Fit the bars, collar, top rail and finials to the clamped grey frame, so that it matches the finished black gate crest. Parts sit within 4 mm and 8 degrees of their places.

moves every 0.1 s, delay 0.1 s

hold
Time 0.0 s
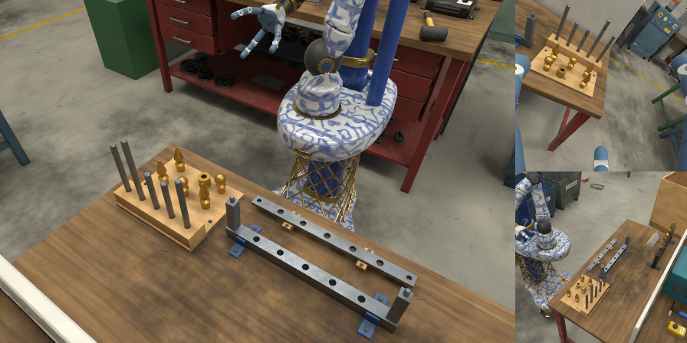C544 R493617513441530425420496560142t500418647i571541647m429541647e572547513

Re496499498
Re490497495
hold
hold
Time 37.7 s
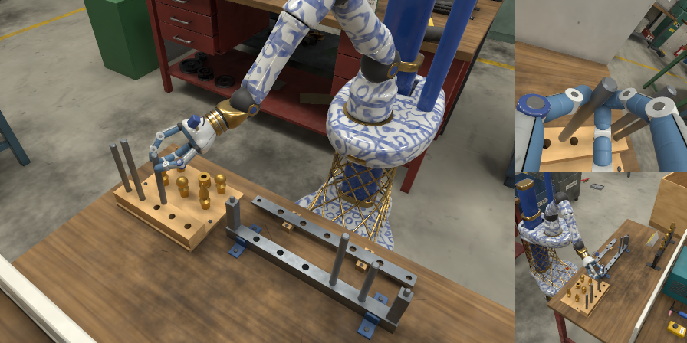C544 R443640403420530448445500584011t500481647i509507644m493506644e542564467

R541496470500493500500e519491492
R542502472501492500500
R544507476501492500500
R546511481500493500500
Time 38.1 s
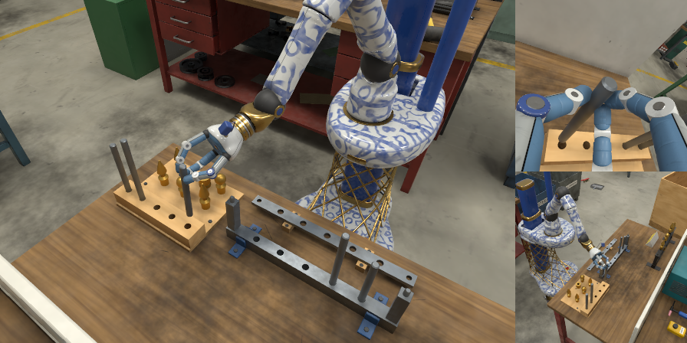C544 R462639390427530439436499577011t500481647i509507644m492506644e550559464

R547513488500493500500
R549514494500493500500
R547513500500494500500
R543511503500495499500
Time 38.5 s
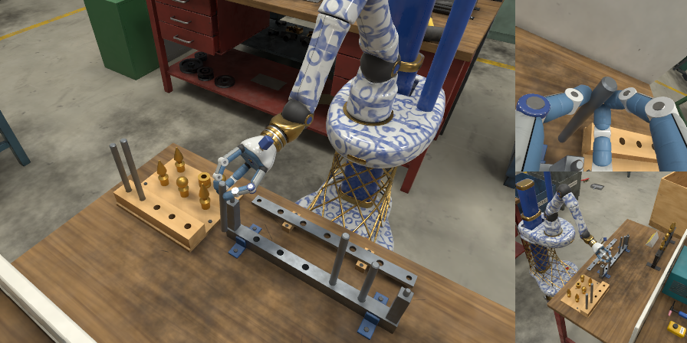C544 R483644384433530432428499570011t500481647i509507644m492506644e555558462

R532512504501496499500t500519490
R519514503501497500500
R509513502
hold
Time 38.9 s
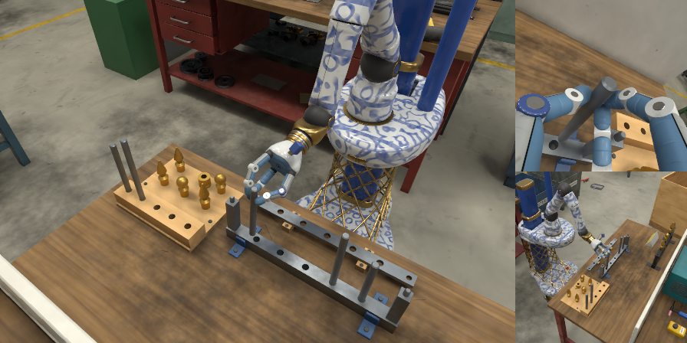C544 R498650385438531428424499565011t500481647i509507644m492506644e557557461

hold
hold
hold
R500500500
R501502500
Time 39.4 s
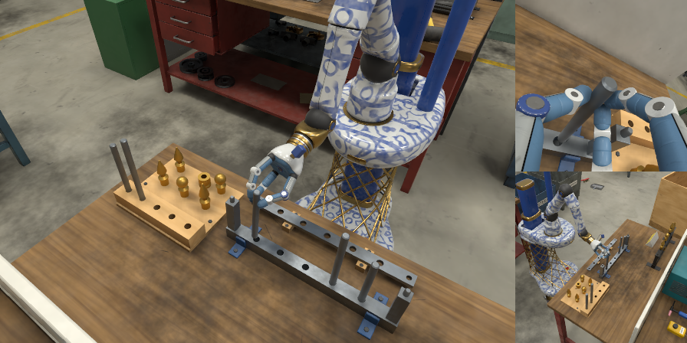C544 R498652386438531428424499565011t500481647i509507644m492506644e556558460

R502504500
R503504500
R502504501
R501504501
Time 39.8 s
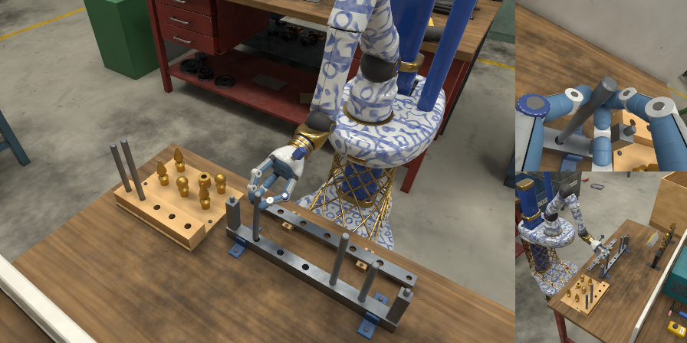C544 R499653385438531428424499565011t500481647i509507644m492506644e556559459

R500504500
R500504500
R500504500
R500504500
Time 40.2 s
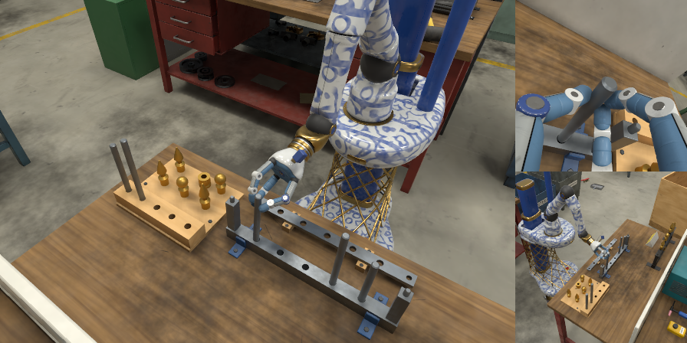C544 R499655385438531428424499565011t500481647i509507644m492506644e555560457

R500504500499500499500
R500504501
R499504501
R499504501500500499500
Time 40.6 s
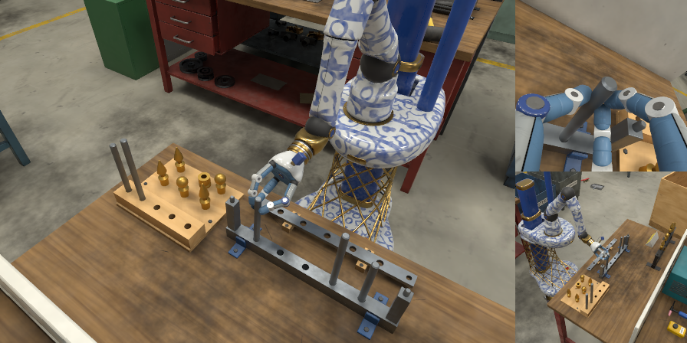C544 R499658386438531428424500565011t500481647i509507644m492506644e553562456

R499504501
R499504501499500499500
R499504500499500499500
R499504500
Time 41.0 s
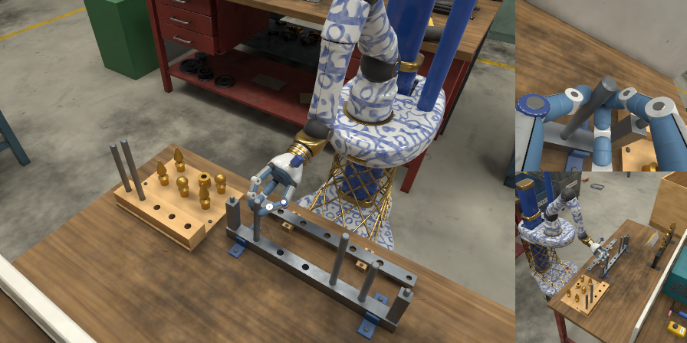C544 R498660386439532428424501565011t500481647i509507644m492506644e552563455

R499503501
hold
R500499500500500499500
hold
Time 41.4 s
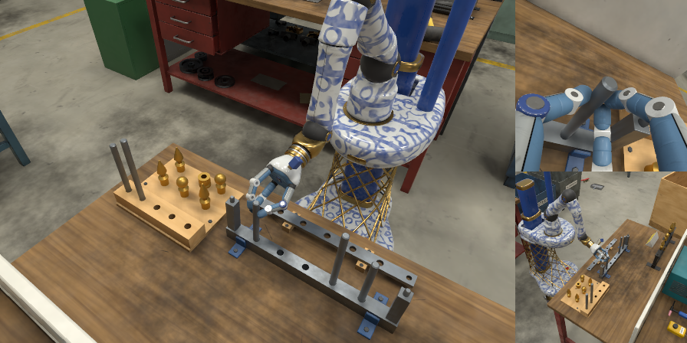C544 R498661386439532428424502565011t500481647i509507644m492506644e551564455

hold
R500500501t500510496i499496499m501496499
Rt500499500i499500500m501500500
Ri501500500m499500500
Rt500499500i502500500m498500500
Rt500499500i503501500m497501500
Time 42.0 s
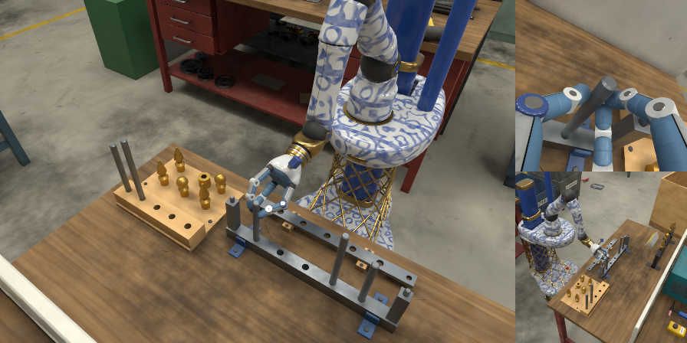C544 R498661386439532428424502565014t500478648i510508644m492507644e551564455

Rt500498499i503501500m496501500
Rt500495499i508503501m490504501
Rt500496500i508503502m490504502
Rt500499500i507503502
Rt500501500m495502501
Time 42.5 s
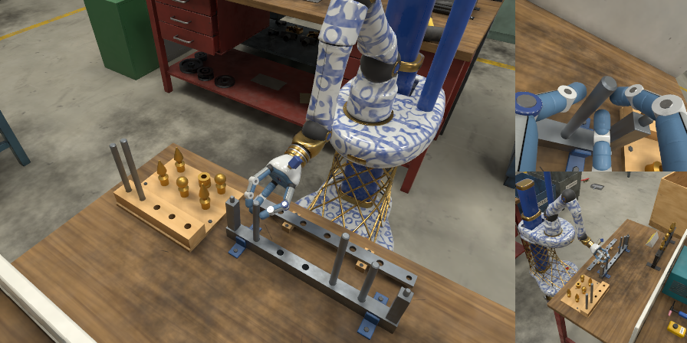C544 R498661386439532428424502565027t500474647i517510645m484510645e551564455

Rt500502500
hold
Ri501500500
hold
Ri501500500
R504499504t500497499i503502500m497501500
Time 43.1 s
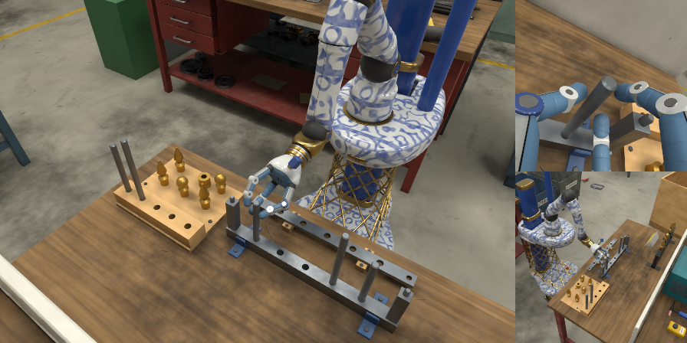C544 R498661386439532428424502565032t500476647i520512646m479512646e551564455

R512496513
R512494519t500497500
R504493519500501500500
R492493520500503500500i501500500
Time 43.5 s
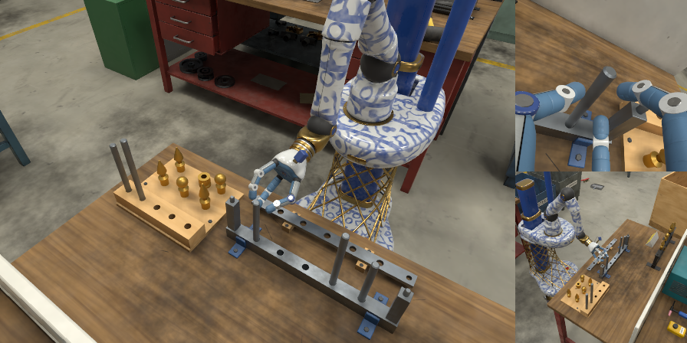C544 R502660391439532428424502565038t500473646i523514646m477513646e552562457

R481492522500503501500
R473491525500504501500
R466490527500505500500
R462490528500505500500e496496514
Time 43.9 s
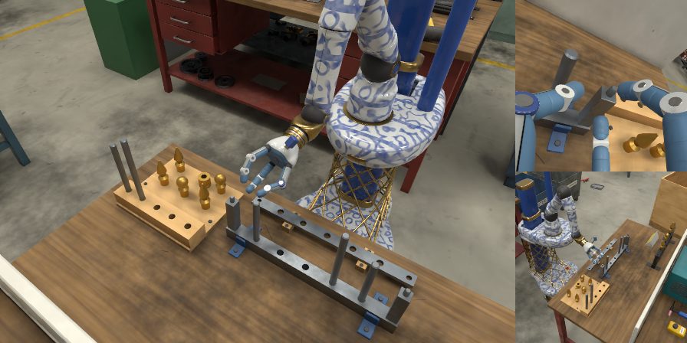C544 R494656401435532431427502569039t500472647i524514647m476513646e552559463

R459490528500506501500
R458492524500508501500
R456494521500510501500
R454495516500511501500
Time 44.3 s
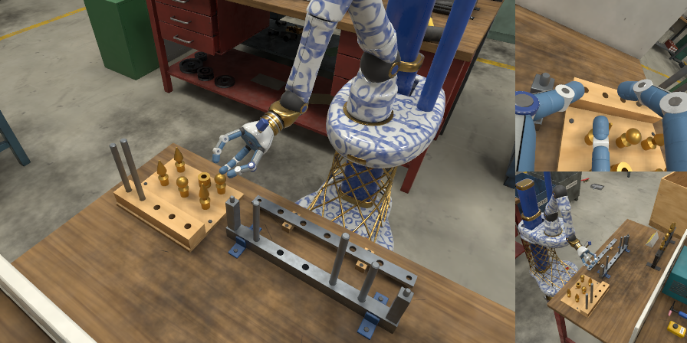C544 R476652413429531437434501575039t500472647i524514647m476513646e549558469

R452495510500511501500
R452495508500511501500
R452495508500510501500
R453494509500509501500
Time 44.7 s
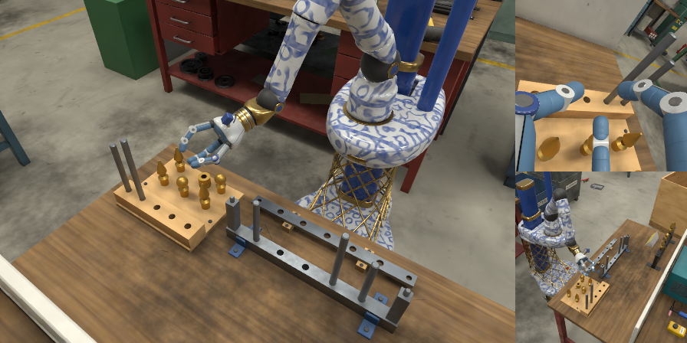C544 R455650419419530449447500585039t500472647i524514647m476513646e544561469

R455494508500507500500
R462496505500505500500
R472499499500503501500
R483501495
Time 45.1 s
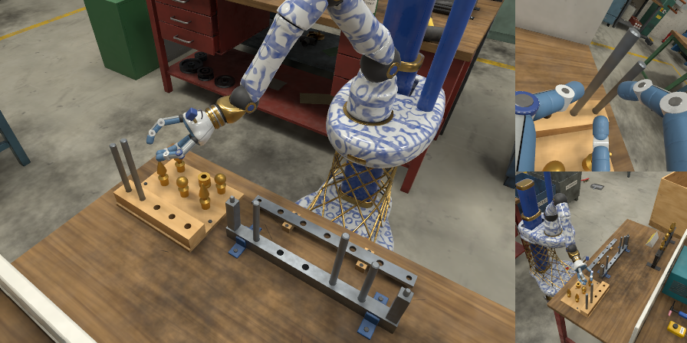C544 R435648422414530458456500590039t500472647i524514647m476513646e538566468

hold
R499500499
hold
hold
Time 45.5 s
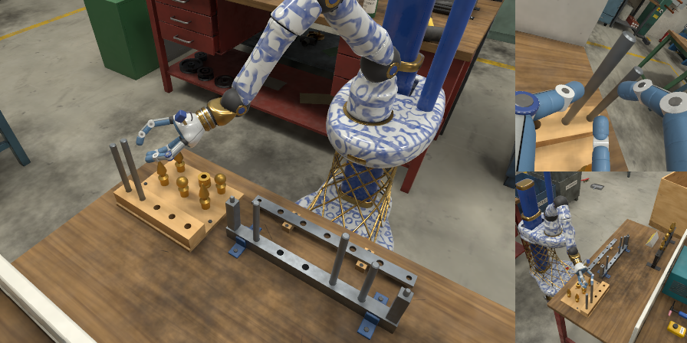C544 R431648421414529459457500590039t500472647i524514647m476513646e535569467

hold
R493501497
R486503493500501499500
R485504492
R487503493
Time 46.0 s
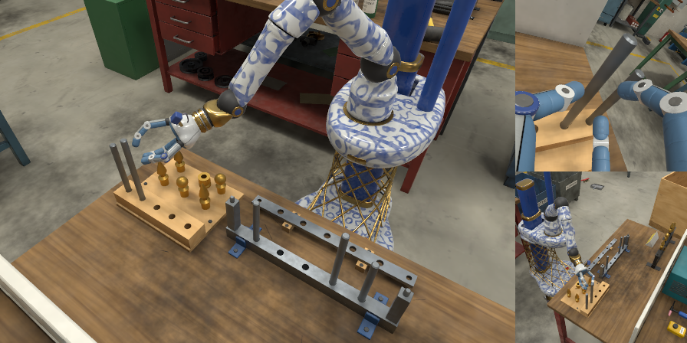C544 R427649420414530459457500590039t500472647i524514647m476513646e534571466

R487503495
R488503495
R493502497
hold
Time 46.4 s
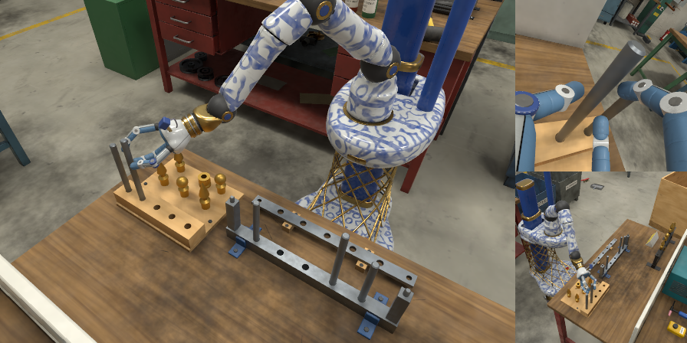C544 R422650417414530459458500591039t500472647i524514647m476513646e531575464

R500499500
hold
Rt500503500i498499500m502499500
Rt500505500i496498500m504498500
Rt500505500i496498500
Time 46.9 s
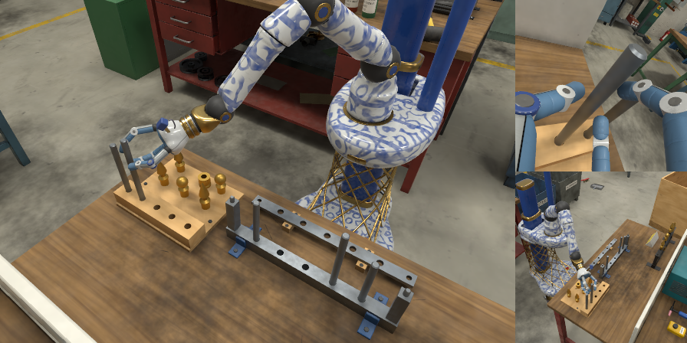C544 R421650417414530459458500591037t500474647i523513647m477513646e530575464

Rt500505500i496498500m504498500
Rt500505500i496497500m504498500
Rt500505500i496497500m504498500
Rt500505500i496497500m504498500
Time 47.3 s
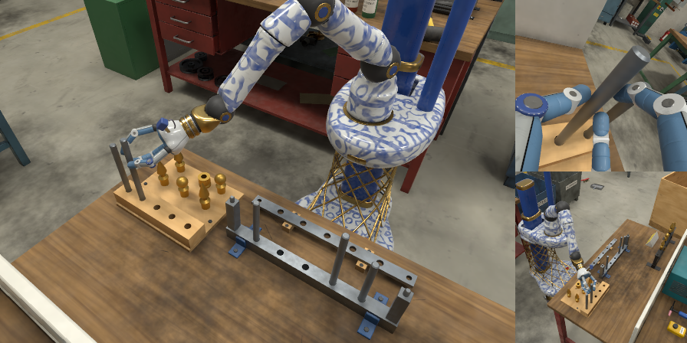C544 R421650417414530459458500591025t500480647i518511647m482510646e530575464

Rt500500499i499500500m504498500
Rt500502499i498499499m501499500
Rt500508497i492495496m506496497
Rt500513495i486491493m512492493
Rt500515493i483489490m516490490
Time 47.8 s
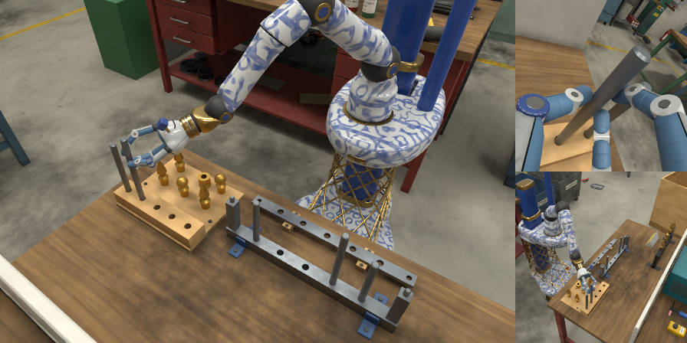C544 R421650417414530459458500591020t500482647i516510646m485509646e530575464

Rt500515493i487489492m512490492
Rt500516492i491489493m507490495
Rt500515493i494489495m504490497
hold
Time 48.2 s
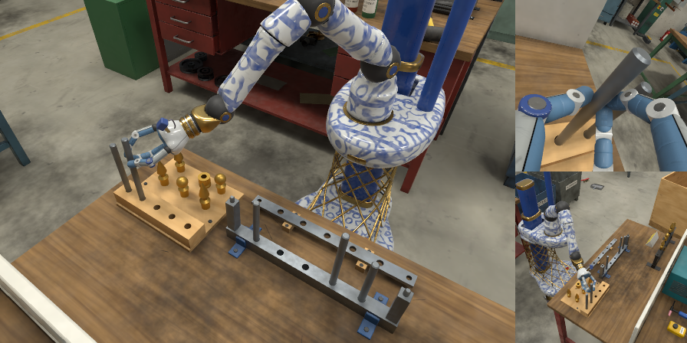C544 R421650417414530459457500591011t500482647i509509644m492508643e530575464

Ri494488494m503489496
R500498500
R500488500t500516492i495488494
R500477500m502490497
R502469500500499501500t500517491i496488495m502490497e513485504
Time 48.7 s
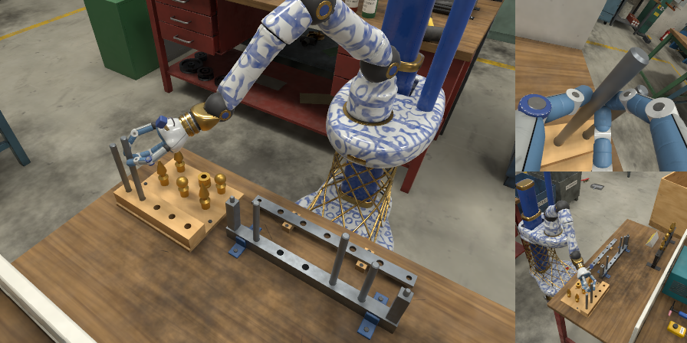C544 R421647417414530459458500591011t500482647i508508644m492507643e531574465

R504468498
R512475493500497500500i497488496
R521483488500496500500t500518491i498488496m501490497
R531487482500495500500
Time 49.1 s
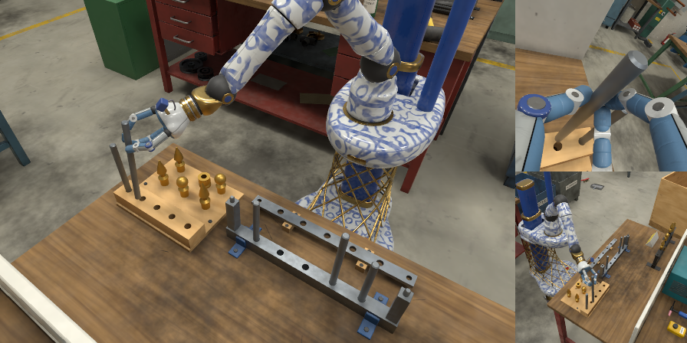C544 R425636415415530457455500589011t500481647i508507644m491507643e537567467

R538487477500494500500
R540487477500493500500i499488496m500489498
R541489476500493500500
R542491474500493500500
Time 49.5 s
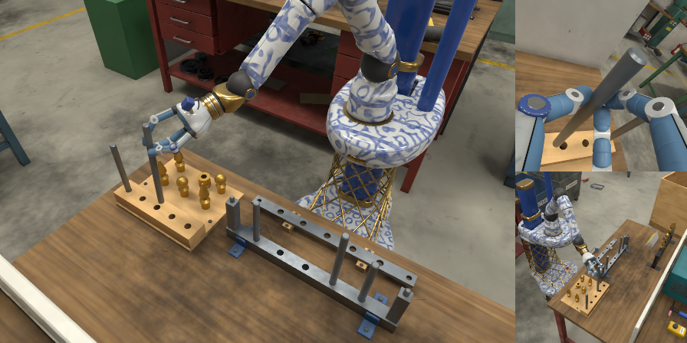C544 R442631405419530449447500585011t500481647i509507644m491506643e546560468

R542493474500492500500
R542495475500491500500
R543497475500491500500
R544500475500490500500t500519490
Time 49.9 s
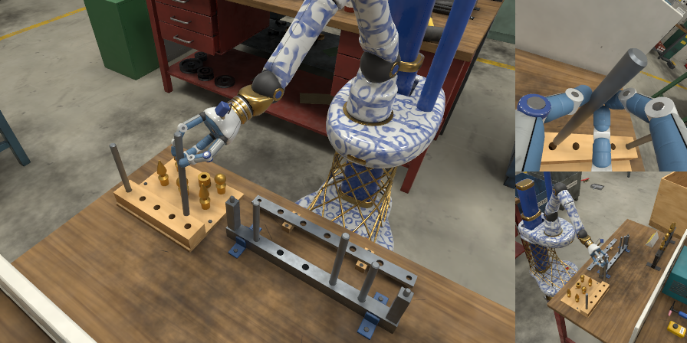C544 R461628393426530440437499577011t500481647i509507644m491506644e554555469

R544502477500490500500
R544503479500490500500
R544505480500490499500
R545506480500490499500
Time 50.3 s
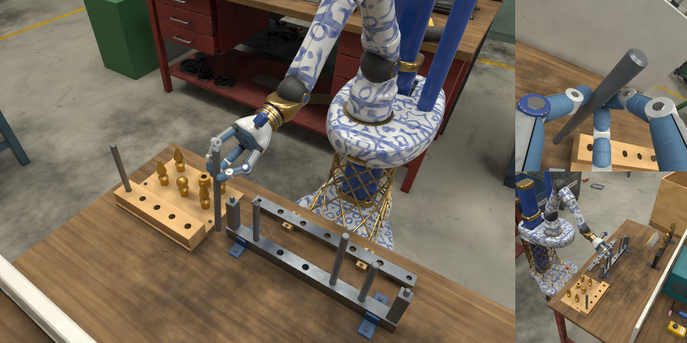C544 R481630383436530430426499567011t500481647i509507644m491506644e560553469

R545507482500491500500e512497495
R546507483500492500500
R546507484500492500500
R546507484500493500500
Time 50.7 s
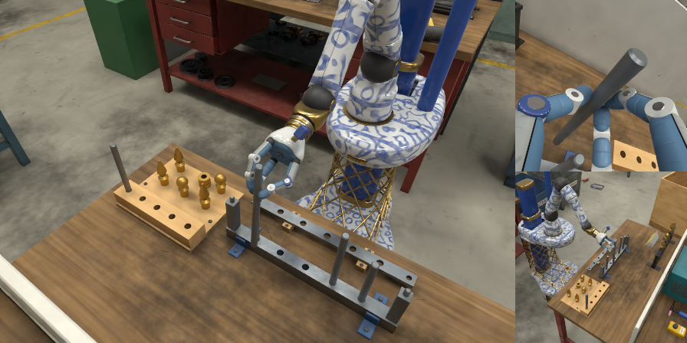C544 R501633374445531422418499557011t500481647i509507644m491506644e565552467

R545507485501493500500
R543508485501493500500
R538508487500494500500
R528511491500495499500
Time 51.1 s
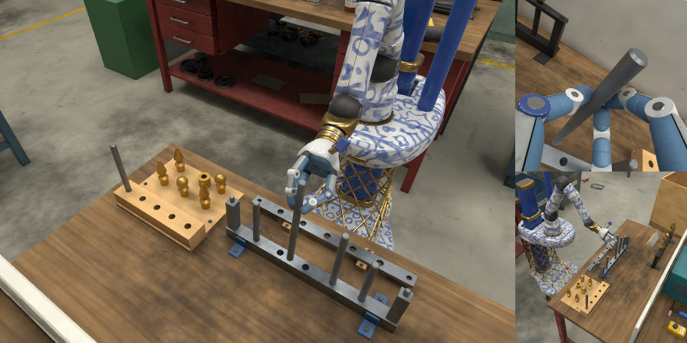C544 R521637367454531417412498548011t500481647i509507644m491506644e569551465

R516512495500496499500
R506508499500498500500
hold
hold
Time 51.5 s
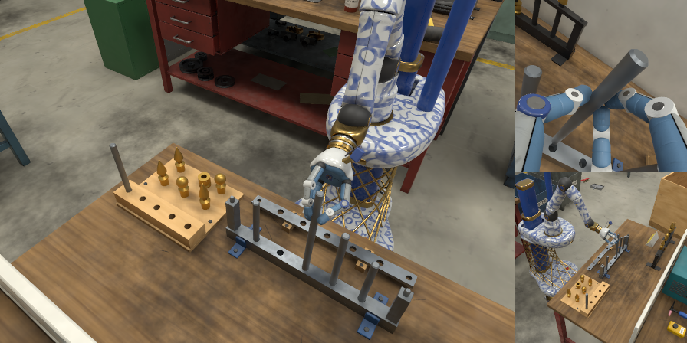C544 R527641365457531415410499545011t500481647i509507644m491506644e569553461

hold
hold
R501501502
R501502504t500520490i500488497
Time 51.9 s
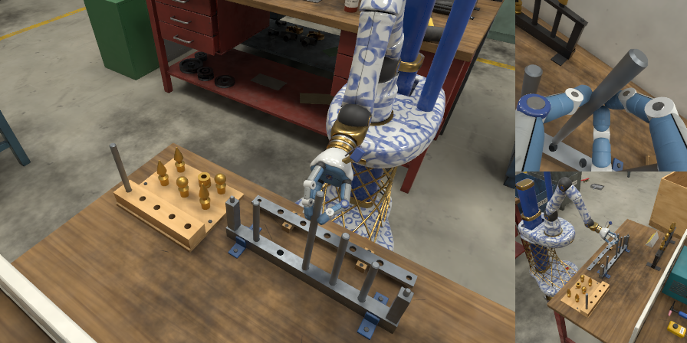C544 R527641365457531415410499544011t500481647i509507644m491506644e569553461

R501502504
R501501504
R501502504
R501503503
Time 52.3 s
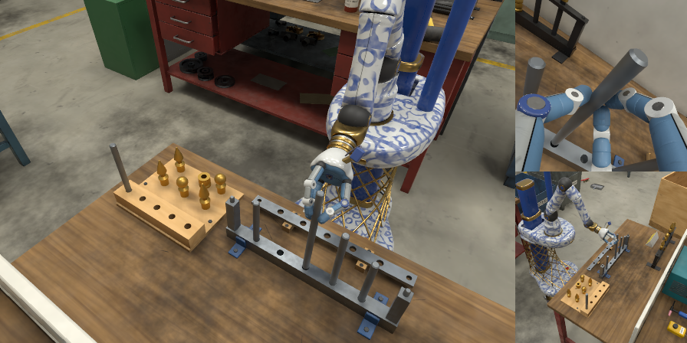C544 R528642367457531415410499544012t500481647i509507644m491506644e569553461

R501503502
R500503501
R500503501
R500503500
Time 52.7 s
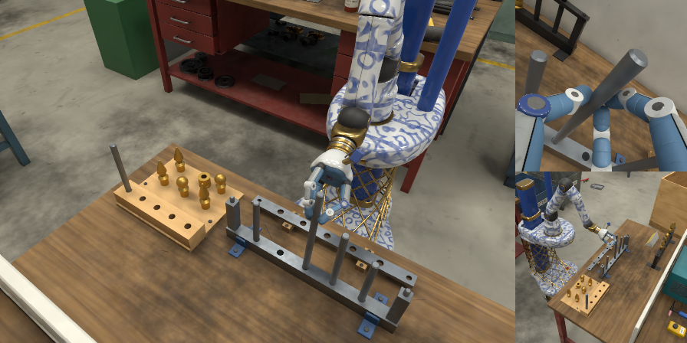C544 R528644368457532415410499545011t500481647i509507644m491506644e568554460

R500504500
R499504499501500499500
R499503498
R499503498501500499500
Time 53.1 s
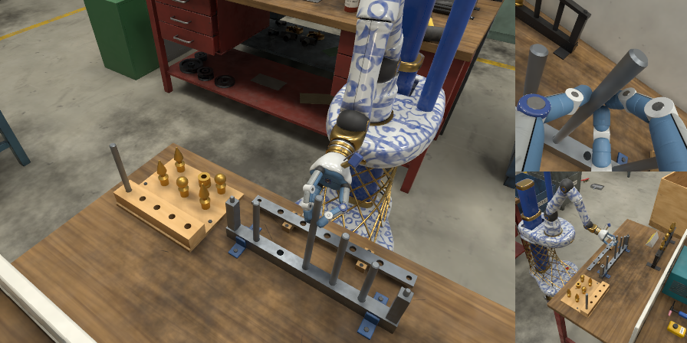C544 R528646367458533415410499545011t500481647i509507644m491506644e567555459

R499503498
R499503499501500500500
R499503499502500499500
R499503498
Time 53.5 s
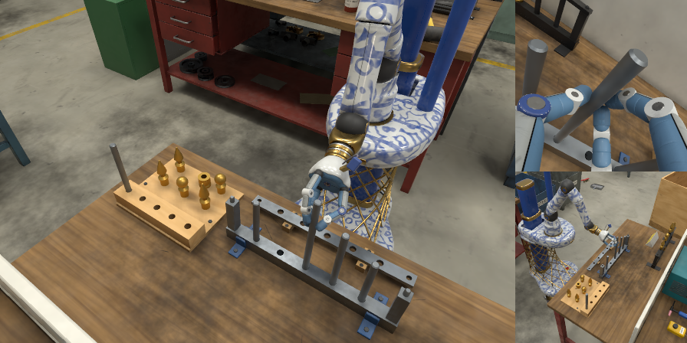C544 R527648366458534416410499544011t500481647i509507644m491506644e566556458

R499504498501500499500
R499503499
R500501499501500500500
R500500500
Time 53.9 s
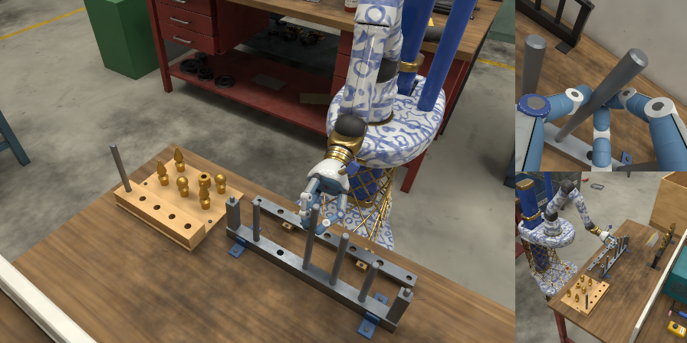C544 R527650366458536417410499545011t500481647i509507644m491506644e566556457

R500499500500500500500
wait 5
R500500501t500517491i499491497m500492498
Rt500507497i500496499m500496499
Rt500499500i501500500m499500500
Rt500499500i501500500
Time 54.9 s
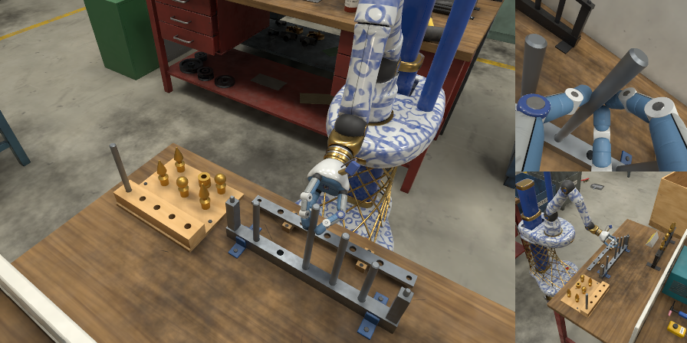C544 R527650366458536417410499545012t500480647i509507644m491506644e566556457

Rt500499500i502501500m498501500
Rt500499499i503501500m497501500
Rt500497499i505502500m494503500
Rt500496499i508504501m491504502
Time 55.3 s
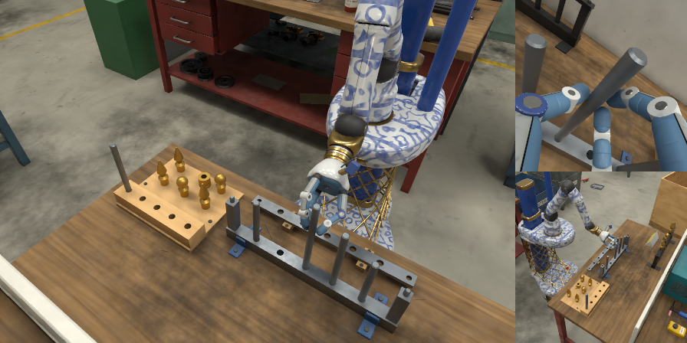C544 R527650366458536417410499545017t500477647i512508644m489508643e566556457

Rt500498500i508503502
Rm494503503
Rt500501500
Rm498501501
